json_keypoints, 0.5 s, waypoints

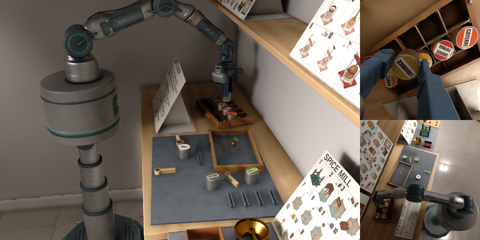R 716 94 114, -1 0 -100, -59 -81 1, 50. Base. Camera 323 -1680 847, 8 90 -43, 99 -10 -4
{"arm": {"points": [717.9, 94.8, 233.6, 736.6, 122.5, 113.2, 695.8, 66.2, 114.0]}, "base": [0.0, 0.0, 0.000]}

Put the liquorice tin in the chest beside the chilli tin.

{"arm": {"points": [741.1, 137.9, 233.2, 757.7, 162.8, 113.1, 722.8, 113.9, 113.2]}, "base": [0.0, 0.8, 0.000]}
